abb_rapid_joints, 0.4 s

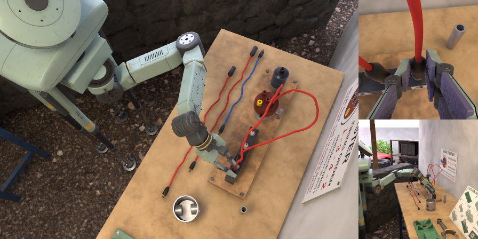R joints -52 97 71 117 114 81 -60, 804 -70 123, 71 -8 -70, -12 -99 0, 20. Torso joints 587. Camera 860 -307 1145, -28 28 -92, 87 48 -11
MoveAbsJ [-52.2,97.2,70.6,117.3,113.6,80.6,-59.7], vmax, fine, tool0;
g_MoveTo 20.3;
Set_torso [586.9];

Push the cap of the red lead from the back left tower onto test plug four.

g_MoveTo 30.5;
